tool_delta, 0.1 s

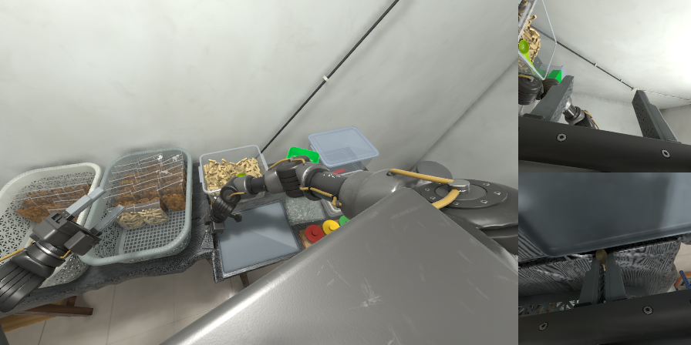R -216 824 329, -43 90 -9, 27 3 -96, 4. L -375 428 241, 49 0 87, 0 -100 0, 75. Base. Head -30 52. Camera 839, 0 79 62, 100 0 0

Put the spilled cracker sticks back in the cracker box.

R500500498500500500502 L500500500 B500500500
